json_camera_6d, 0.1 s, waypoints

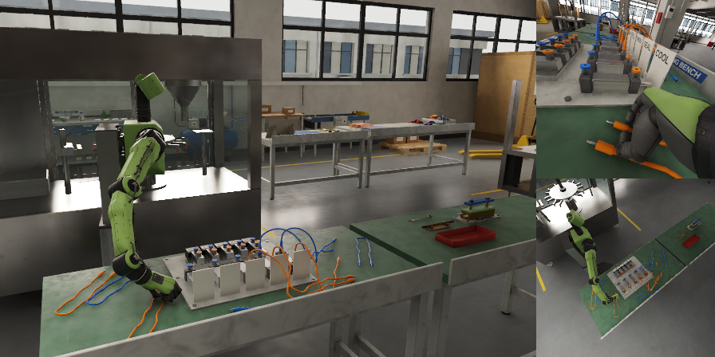R -358 423 1519, -2 80 60, 100 1 1, 9, tips 17 30 106, 18 64 108, 6 43 74, -10 40 66. Base. Camera 1629, 1 -97 -24
{"arm": {"position": [-0.358, 0.423, 1.519], "rotation": [-0.001, -0.602, 0.799, 1.000, 0.014, 0.012], "gripper": 0.009, "thumb": [0.017, 0.030, 0.106], "index": [0.018, 0.064, 0.108], "middle": [0.006, 0.043, 0.074], "ring": [-0.010, 0.040, 0.066]}, "base": [0.000, 0.000, 0.000]}

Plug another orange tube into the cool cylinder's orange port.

{"arm": {"position": [-0.358, 0.425, 1.526], "rotation": [0.009, -0.603, 0.798, 1.000, 0.012, -0.002], "gripper": 0.009, "thumb": [0.020, 0.029, 0.107], "index": [0.018, 0.063, 0.107], "middle": [0.006, 0.044, 0.074], "ring": [-0.010, 0.040, 0.065]}, "base": [0.000, 0.000, 0.000]}
